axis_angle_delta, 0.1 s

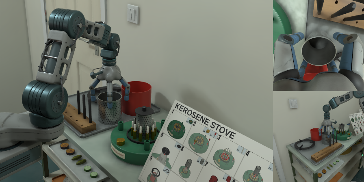R 552 -45 112, 0 0 -100, 71 70 0, 125, tips 0 -72 158, 72 0 157, 0 72 157, -73 0 157. Camera -439 -1031 752, 70 59 -40, 65 -76 2

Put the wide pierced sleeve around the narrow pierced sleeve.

position: 0.0 0.0 0.0; gripper: 11.6; thumb: 0.0 0.4 0.0; index: -0.5 0.0 0.0; middle: 0.0 -0.5 0.0; ring: 0.6 0.0 0.0
